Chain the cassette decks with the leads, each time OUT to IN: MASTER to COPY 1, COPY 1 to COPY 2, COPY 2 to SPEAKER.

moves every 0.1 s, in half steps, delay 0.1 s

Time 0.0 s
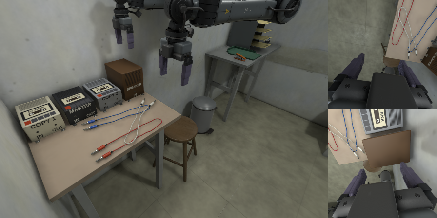C538 R451563465500600500430500572094e533515504 L511566381500600500430500572094e597510409

hold
R512500503
R532500509
R557500515
R573500519
R580502521
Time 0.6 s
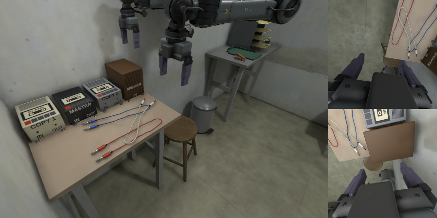C538 R465563469500600500430500572094e543514509 L511566381500600500430500572094e597510409

R575500520
R562500519
R545500512
R526500507
hold
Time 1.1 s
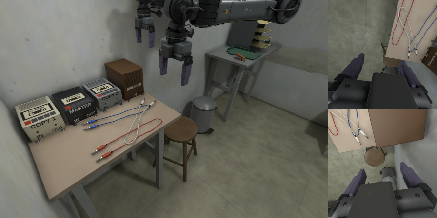C538 R477563473500600500430500572094e556512517 L511566381500600500430500572094e597510409

hold
hold
hold
hold
L502500497500498500500
L508502491502492501500
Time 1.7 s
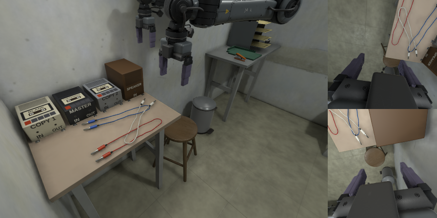C538 R477563473500600500430500572094e557512516 L511566381500600500430500571094e597510409

L516504482504486505500
L525508473506480506500
L535510465507474507500
L547512457506468509500
L564518449505464508500e531508518
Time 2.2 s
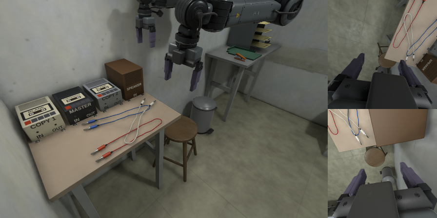C538 R477563473500600500430500572094e557512516 L521569371492600505415491551094e602512413

L579522444506458506500e534508517
R501500498 L600524438506454506500e539508525
L615526444504452505500e541508529
L624524449502452504500e543506530
L632522455502454501500e543504530
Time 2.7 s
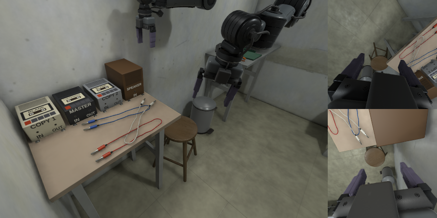C538 R477563473500600500430500572094e557512516 L547575357486599504402485513094e613514420

L635520464501458498500e542502527
L634516473499460497500e540500526
L627510480499464494500e537500524
L613508488499470494500e532498521
L593504493498476496500e527498517
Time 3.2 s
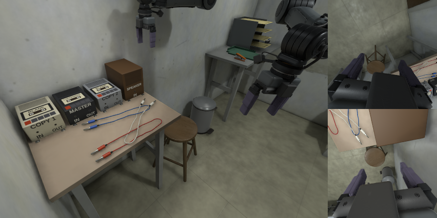C538 R477563473500600500430500572094e557512516 L583579350488599499403488477094e623514427

L570502498498484496500e522498514
L545500501499490497500e513500509
L519500500e506500502
L506500499501498498500e503500499
hold
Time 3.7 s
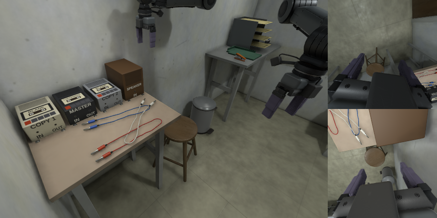C538 R477563473500600500430500572094e557512516 L594579349490599497406489469094e626514429

hold
hold
B501501498
B502502493
B504504485
B506506477
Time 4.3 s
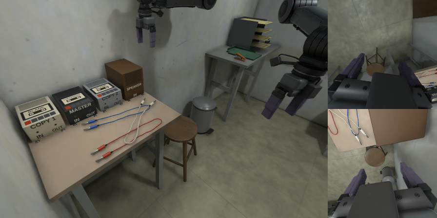C538 R478563473500600500431500573094e558511516 L592579349490599497405490470094e625514427

B508507470
B510509463
B512511456
B514513450
B516514445
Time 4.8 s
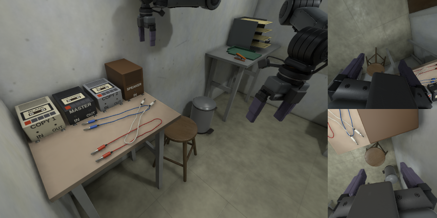C538 R479563481500600500442500582094e565511512 L575579342490599498402490484094e618514414

B518515440
B519515434
B520516430
B521518427
B521519424
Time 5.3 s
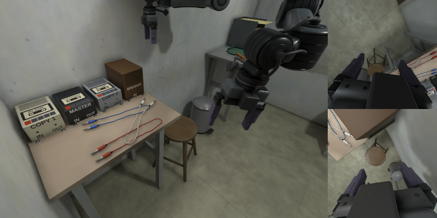C538 R484563496500600500467500594094e574511502 L537579335490599501401490511094e600514394

B522519422
B523519420
B524519419
B524519419
B523519420
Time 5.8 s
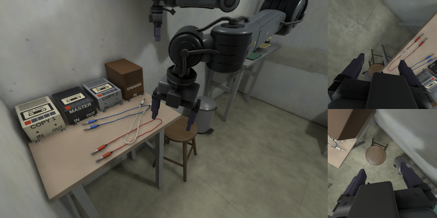C538 R493563509500600500495500600094e582511488 L500579339491599504408490538094e573514377

B523519420
B522519422
B521518425
B521517428
B520516432
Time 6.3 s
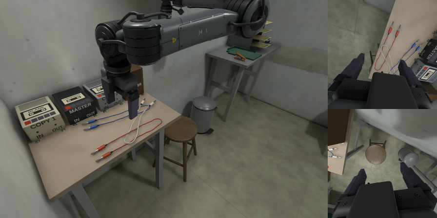C538 R508563520500600500528500596094e585511473 L459579357493599507426490566094e544514369

B518516436
B516515441
B515513447
B513511453
B511510459
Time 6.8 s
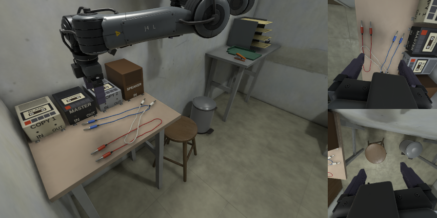C538 R519563524500600500548500588094e585511461 L436579377494599509442490581094e522514369

B509509466
B508507473
B506505480
B503503487
hold
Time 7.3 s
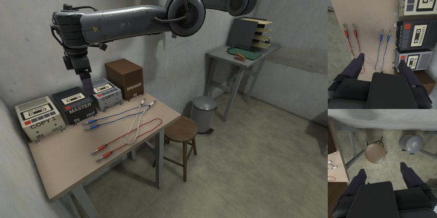C538 R524563525500600500556500583094e584511456 L428579386495599509450490586094e512514371

hold
hold
hold
hold
R500508500e500508500 L500508500e500508500
R500524500e500524500 L500524500e500524500
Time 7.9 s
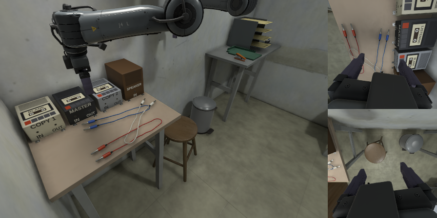C538 R525563525500600500556500583094e584512456 L428579386495599509450489586094e512514371

R500538500e500538500 L500538500e499538497
R500548500e500542500 L500548500e499542490
R500550500e500540500 L500550500e500540486
R500542500e500540500 L501544498e502538494
R500538500e500540500 L500538500e501540498
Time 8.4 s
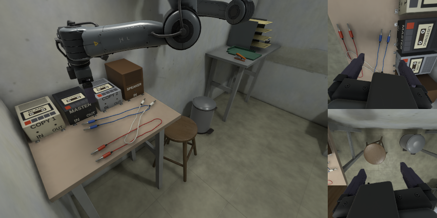C538 R525575525500600500556500583094e584523456 L428591386495599509450490586094e512525368

R500534500e500540500 L499536502e501540506
R500524500e500538500 L500524500e501538520
R500510500 Le501522517
hold
hold
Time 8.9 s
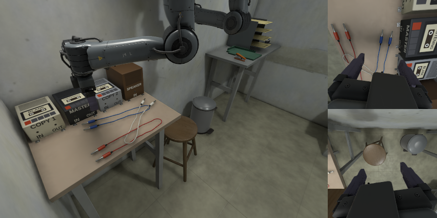C538 R525581525500600500556500583094e584530456 L428597386495599509450489586094e512532371

hold
L500502500
L496504502500500500460
L490512505500500500460
L483520511500500500460
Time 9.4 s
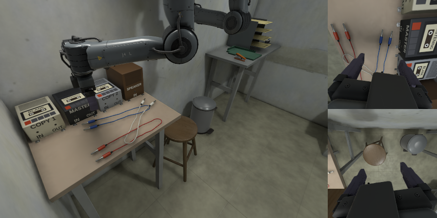C538 R525581525500600500556500583094e584530456 L427598387495599509450490586094e511532369

L477528516
L474536519
L475540517500498500460
L476540515500498500460
L480542513502498501468
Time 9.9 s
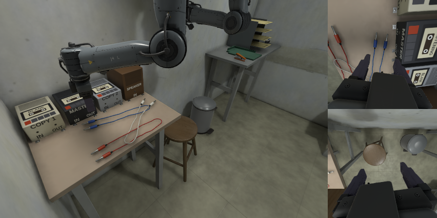C538 R525581525500600500556500583094e584530456 L420608391496600509449490586043e502532361

L483546511
L490548508
L492542505499500502500
L496528502
L500514500
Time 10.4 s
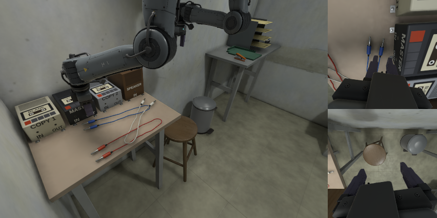C538 R525581525500600500556500583094e584530456 L417619393495599509449490585025e495532357

hold
L500502500
hold
hold
L500508500
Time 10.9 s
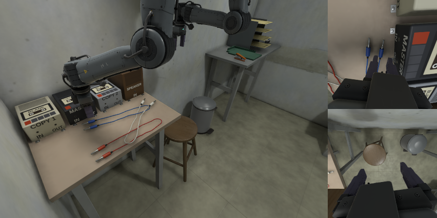C538 R525581525500600500556500583094e584530456 L417621393495599509449490585025e495532357

L502520501
L499530502500498500500
L499536502
L500538500
L501536498
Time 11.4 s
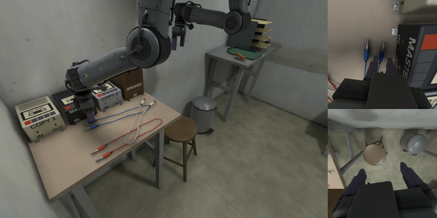C538 R525581525500600500556500583094e584530456 L417629393495599509448490585025e491531357

L500524500
L500512500500500500475
L502506501
hold
hold
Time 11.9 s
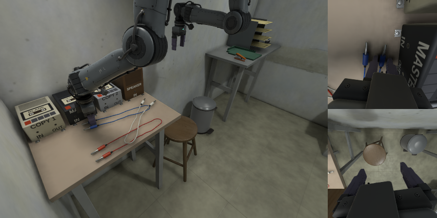C538 R525581525500600500556500583094e584530456 L417632393495600508448490585020e489531358

hold
hold
hold
hold
L501488503
L504472501502502501500
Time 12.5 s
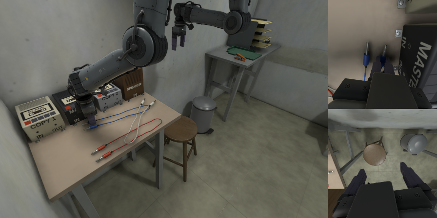C538 R525581525500600500556500583094e584530456 L417631393495599509448490585012e490531358

L511460490500516500500
L514452485498532499500
L519448481497550498500e506494468
L524452482494566498500
L528462487494574498500
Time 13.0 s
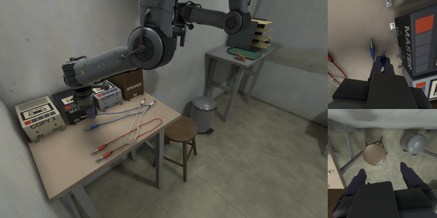C538 R525581525500600500556500583094e584530456 L422619390498600507483493598012e494530350

L528472497494578498500
L524490506493578500500
L517506511494576501500
L502524511496570499500
L487536508497560501500
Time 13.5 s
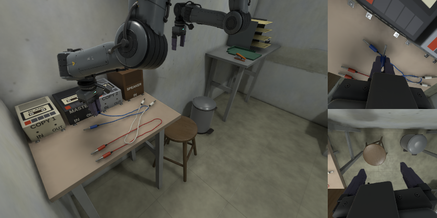C538 R525581525500600500556500583094e584530456 L427618391501600501553498585012e485527342

L476536511498542503500
L474532514499526502500
L482520512500514500500
L490506508
L496500502
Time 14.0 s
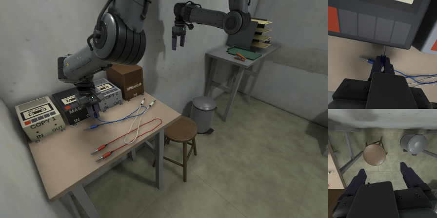C538 R525581525500600500556500583094e584530457 L422625394500600500572500570012e476525345

hold
hold
hold
L496500507
L490500512498500499500
L482498520
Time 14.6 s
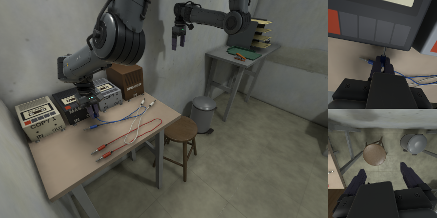C538 R525581525500600500556500583094e584530456 L421624395500600500571500570012e475525347

L478496524500500500500
L472494529502500504500
L464490536506500506500
L462488540508498505500
L458486542509498508500
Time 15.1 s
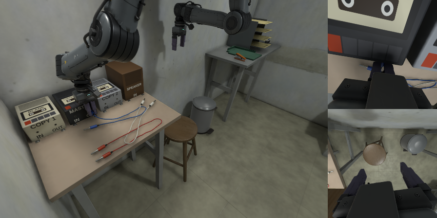C538 R525582525500600500556500583094e584530456 L416624400500600499571500570012e470526353

L463486538
L459486540
hold
hold
L472490529507498504500
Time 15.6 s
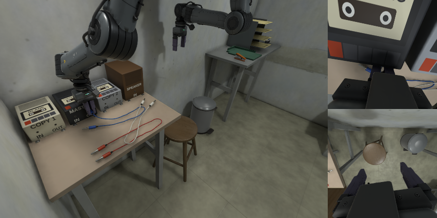C538 R526582524500600500556500583094e584530456 L415624401500600499571500570012e469525354

L484492518505500503500
L492496509503500502500
L499498502500500500500
L500500500
hold
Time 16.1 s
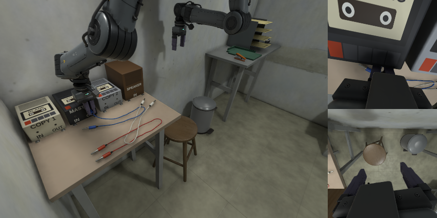C538 R525581525500600500556500583094e584530457 L415624401501600499572500570012e470525353

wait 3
L501500498
hold
hold
L501500498500500500515
L500498500
L501488498
L506478494500498500500
L510464488500486500500
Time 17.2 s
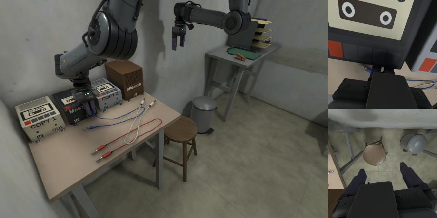C538 R525581526500600500556500583094e584530457 L415624401501600499571500570014e471526352

L511458479502470501500
L514470475502456501500
L514476471500448500500
L515486467500444500500
L512494463500442500500
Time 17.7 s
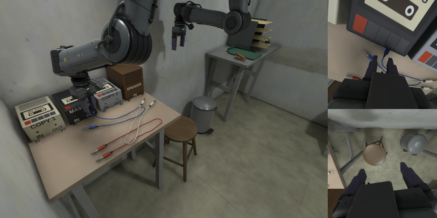C538 R525581525500600500556500583094e584530456 L419615394500600500541500591027e483528349

L513504461500444500500
L511512464500444500500
L510520470499444502500
L506526476499446502500
L504524486500458500500
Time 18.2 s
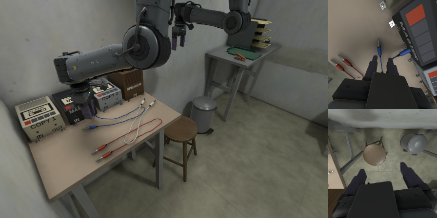C538 R525581525500600500556500583094e584530456 L422618384500600500487500599027e494530350

L501514496500474500500
L500506500499488502500
L500502500
L500500500500500500500
hold
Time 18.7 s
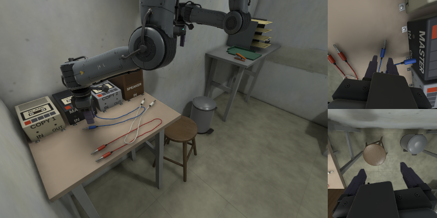C538 R525581525500600500556500583094e584530456 L422621383500600499470500595027e495530351

L500502500
L500510500
L500520500
L500530500502500501500
L500536500
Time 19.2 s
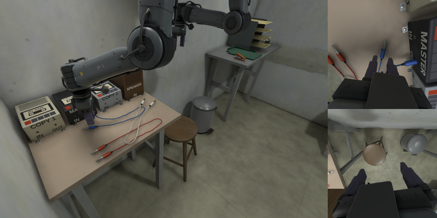C538 R525581525500600500556500583094e584530456 L422625383500600500470500595027e493530351

L498536499
L497534501e477496499
L499526502
L500514500500500500472
L502506501
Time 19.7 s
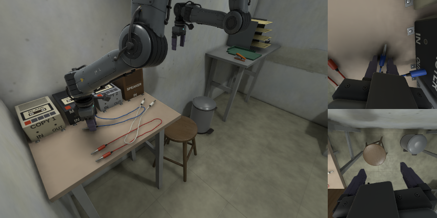C538 R525581525500600500556500583094e584530456 L422633383500600500470500595027e488530351

hold
hold
hold
hold
hold
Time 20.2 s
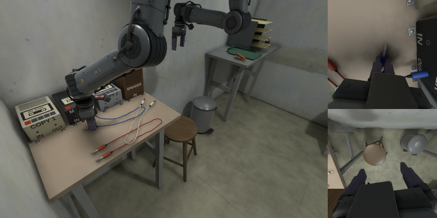C538 R525581525500600500556500583094e584530456 L422633383500600500470500595012e488530351

hold
L501486498
L501468496
L494450487
L487440480
L474444466498514499500
